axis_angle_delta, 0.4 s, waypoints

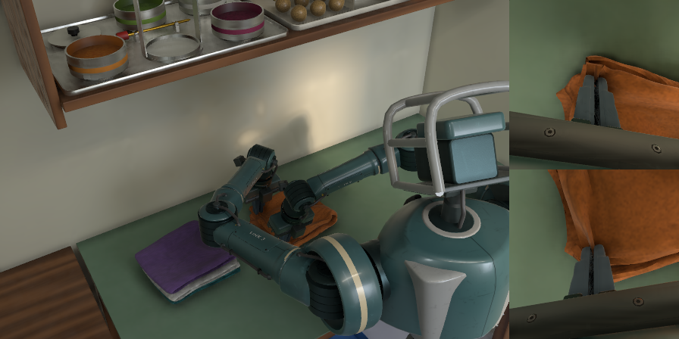R 458 134 20, 33 4 -94, 13 -99 0, 2. L 600 152 21, 19 1 -98, 12 -99 2, 3. Base. Camera -557 597 1075, 75 -29 -59, -38 -92 -4

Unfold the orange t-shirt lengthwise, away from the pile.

right position: 0.0 -0.1 0.7; rotation: -0.13 0.08 0.99 0.2; gripper: 0.4
left position: 0.0 0.1 0.5; rotation: 0.49 0.86 0.17 0.6; gripper: 0.5
base: 0.0 0.0 0.0
